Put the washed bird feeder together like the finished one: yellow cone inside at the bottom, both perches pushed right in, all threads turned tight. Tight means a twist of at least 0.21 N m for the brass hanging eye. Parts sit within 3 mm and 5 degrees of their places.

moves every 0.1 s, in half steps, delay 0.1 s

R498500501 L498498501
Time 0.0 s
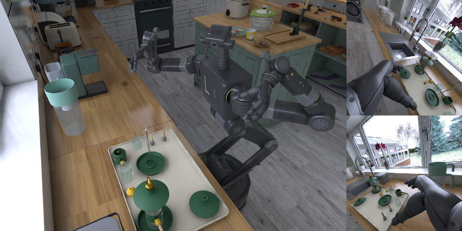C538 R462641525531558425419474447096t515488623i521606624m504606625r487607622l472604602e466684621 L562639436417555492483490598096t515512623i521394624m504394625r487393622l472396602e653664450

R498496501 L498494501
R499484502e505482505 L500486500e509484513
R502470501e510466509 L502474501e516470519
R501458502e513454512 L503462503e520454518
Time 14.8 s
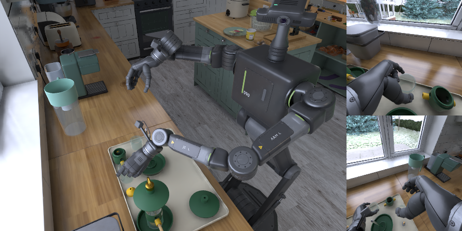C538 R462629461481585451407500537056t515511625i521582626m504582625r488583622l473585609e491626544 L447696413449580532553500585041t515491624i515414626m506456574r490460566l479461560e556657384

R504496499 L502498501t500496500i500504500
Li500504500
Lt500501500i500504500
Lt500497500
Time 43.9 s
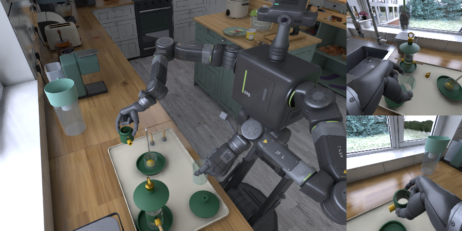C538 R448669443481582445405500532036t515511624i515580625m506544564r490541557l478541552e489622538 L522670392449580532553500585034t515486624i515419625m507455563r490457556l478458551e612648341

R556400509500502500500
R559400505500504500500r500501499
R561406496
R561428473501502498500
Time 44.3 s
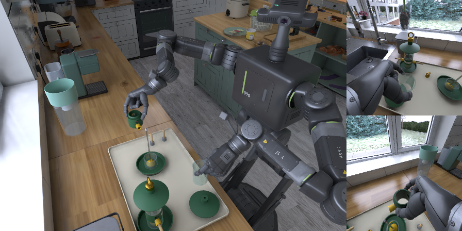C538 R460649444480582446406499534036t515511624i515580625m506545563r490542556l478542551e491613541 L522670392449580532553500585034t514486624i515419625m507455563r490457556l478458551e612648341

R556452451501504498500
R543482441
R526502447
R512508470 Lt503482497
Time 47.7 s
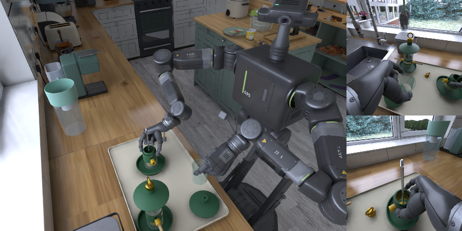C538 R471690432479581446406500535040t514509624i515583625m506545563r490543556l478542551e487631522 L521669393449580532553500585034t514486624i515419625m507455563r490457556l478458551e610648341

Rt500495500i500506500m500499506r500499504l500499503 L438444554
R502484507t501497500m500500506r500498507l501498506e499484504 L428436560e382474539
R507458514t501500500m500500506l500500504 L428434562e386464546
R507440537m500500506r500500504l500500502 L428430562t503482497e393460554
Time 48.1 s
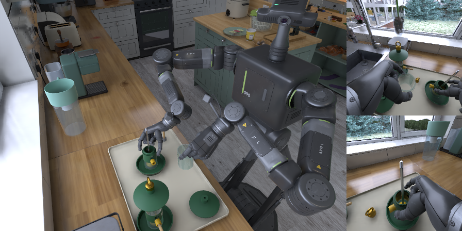C538 R471688432480581446406500535048t514504624i515589625m506544569r490541562l478540555e487630522 L507658403449580532553500585034t514486624i515419625m507455563r490457556l478458551e590646347

R502442565r500500502l500500502 L430432562e404460557
R482448582r500500502 L428434562e414456560
R455456585 L426438561
R433466582r500500502l500500501 L423444562e431454565
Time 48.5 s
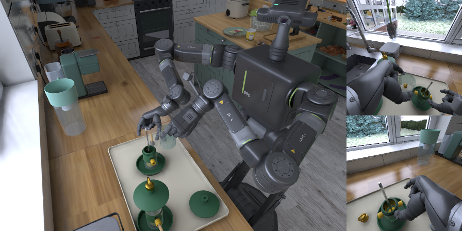C538 R468677446479581445406500535048t515504624i515589625m506544574r490541565l478540558e489623536 L491644416449580532553500585034t515486624i515419625m507455563r490457556l478458551e569637358

R425478581 L423454564e439440567
R425494581 L429468556e454448558
R427510580l501499501 L443484545e463472554
R438516569 L464496528e479490534
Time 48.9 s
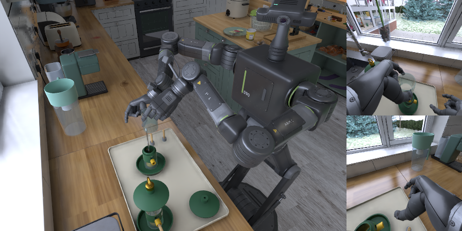C538 R452674463480581445406500535048t515504624i515589625m506544574r490541566l478540559e496621555 L475636429450580532553500585034t515486624i515419625m507455563r490457556l478458551e555626372

R451518553 L487502511
R470508534
R488502515
hold
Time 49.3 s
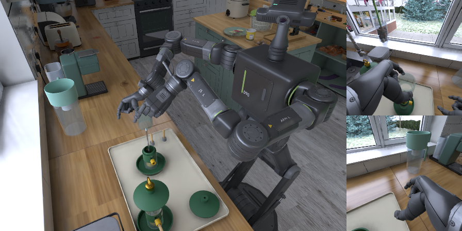C538 R442678473480581445406500535048t515504624i515589625m506544574r490541566l479539560e501623563 L471636432449580532553500585034t515486624i515419625m507455563r490457556l478458551e552624377

hold
R504498499
hold
hold
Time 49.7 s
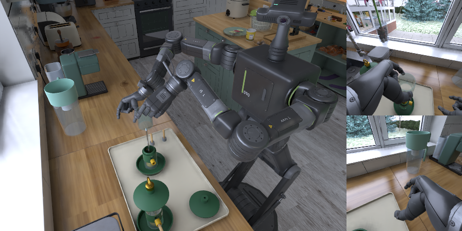C538 R442678473480581445406500535048t515504624i515589625m506544574r490541566l479539560e501623563 L471636431449580532553500585034t515486624i515419625m507455563r490457556l478458551e552624377

L505498497
R505496497 L507498496t500482498
hold
hold
hold
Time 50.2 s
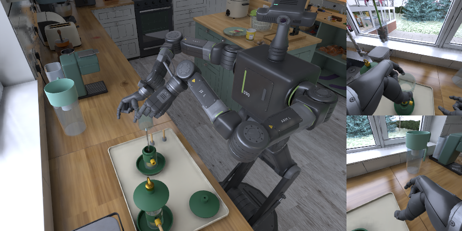C538 R442678473480581445406500535048t515504624i515589625m506544574r490541566l479539560e501623563 L471636431449580532553500585035t514487624i515419625m507455563r490457556l478458551e553625376

L502522499
L502550499
L504578499
L504592499501500502500e511554490
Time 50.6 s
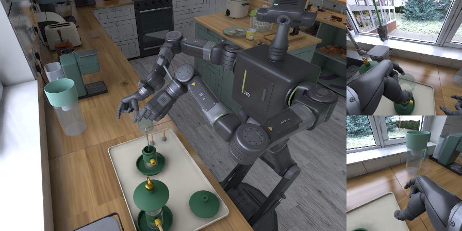C538 R442678473480581445406500535048t515504624i515589625m506544574r490541566l479539560e501623563 L471642431449580532553500585034t514487624i515419625m507455563r490457556l478458551e553628376

L504598499e513554491
L504594499e512550495
L504572499
L502552499
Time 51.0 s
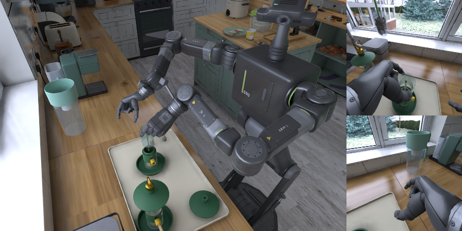C538 R442678473480581445406500535048t515504624i515589625m506544574r490541566l479539560e501623563 L471662431448579532553500585034t514487624i515419625m507455563r490457556l478458551e555639374

L502534499t502481497
L502524499
hold
L504502499
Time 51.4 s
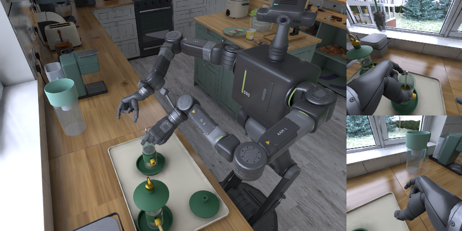C538 R442678473480581445406500535048t515504624i515589625m506544574r490541566l479539560e501623563 L471671431448579532553500585034t514486624i515419625m507455563r490457556l478458551e557644374

hold
hold
hold
Lt503483498i502516499
Lt502492500i501506501m500500501
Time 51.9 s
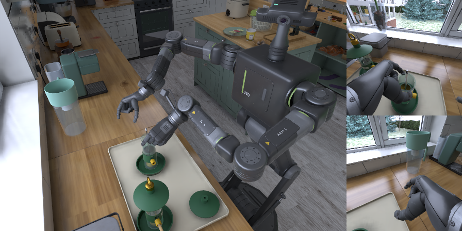C538 R442678473480581445406500535048t515504624i515589625m506544574r490541566l479539560e501623563 L472671431448579532553500585034t514486624i515419625m507455563r490457556l478458551e557645374

Lt502503502i500493502m500501505r500502502l500501501
Lt501517501i500480499m500502508r500501503l501502503
L502498499t500524499i500481498m500500506r500503507l500501505
Li500484496m499500506r500502508l501502506
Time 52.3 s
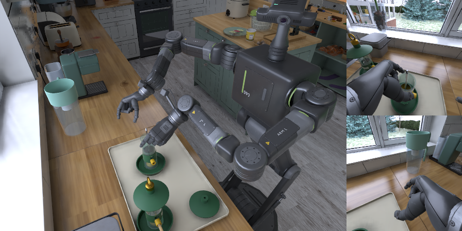C538 R442678473480581445406500535048t515504624i515589625m506544574r490541566l479539560e501623563 L472671431448579532553500585049t516495626i515405627m507457569r490458558l478460553e557645374

Lt499512497m499500505r500501506
Ll501501504
Lr500500502l500500502
L507492498t500493501i500504500r500500501
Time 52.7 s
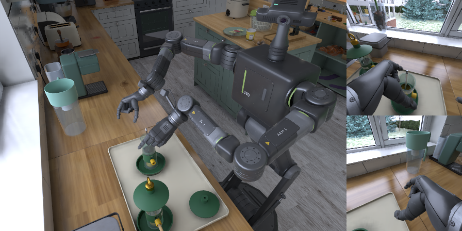C538 R442678473480581445406500535048t515504624i515589625m506544574r490541566l479539560e501623563 L471671431448579532553500585069t515512623i515398625m506457574r490460565l479461559e557645374

L517472490t500486501i500509500
L535458486t500485500i500510500
L564470494500502500500t500487494e515484473
L584494510499504498500t500488487i500508491
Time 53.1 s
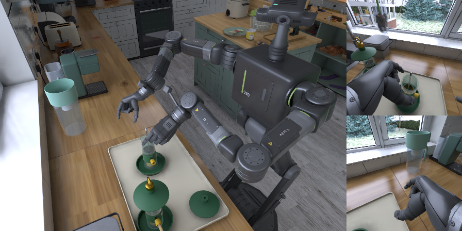C538 R442678473480581445406500535048t515504624i515589625m506544574r490541566l479539560e501623563 L476666430448579532553500585050t515498624i515409626m506457575r490460566l478461559e558643372

L588516534499506498500t501489484i500512483
L585532556499506498500t501491487i501511483
L576540572498506499500t501489494i501509490e485530531
L558544577498506499500t501490498i502510497e478528546
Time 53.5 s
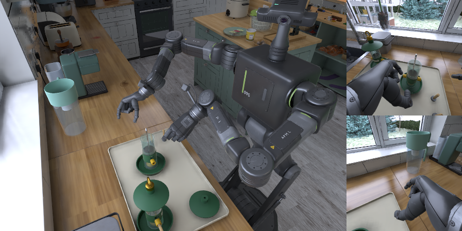C538 R442678473479581445406500535048t515504624i515589625m506544574r490541566l479539560e501623563 L494670438451580533556500583029t516484607i516422609m506457575r490460566l478461559e560646370

L527546584499508498500t501490500i501511500e470524560
L499548591499508498500t500500499i500501499m500500499e466524574
L467542586501506498500t500505500i500499500e467518578
L447540581501506498500t500502500i500502500e471514579
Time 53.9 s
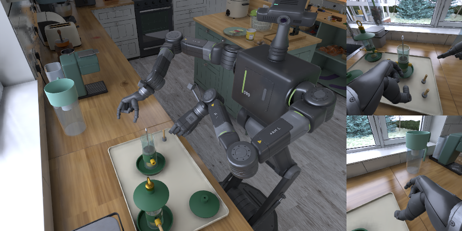C538 R442678473480581445406500535048t515504624i515589625m506544574r490541566l479539560e501623563 L497681456453581535560500580017t517476607i517430608m506457574r490460566l478461559e554651382

L438540577499506498500t500497500e475510578
L446540564498506499500m500500501e482510570
L466542541t500495500e494518546
L487540517t500498499i501504499m501500500r500500499e506530524
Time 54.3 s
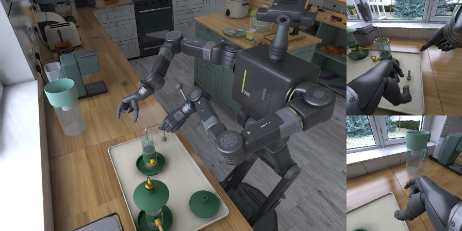C538 R442678473480581445406500535048t515504624i515589625m506544574r490541566l479539560e501623563 L485690471456582536563500578015t517475607i517433608m506457574r490460566l478461559e549654398

L497522503t500502500i500501500r500499500
Lt500501500i500501500r500500501
Li499498500r500500501
L502498499t501498500i500499500
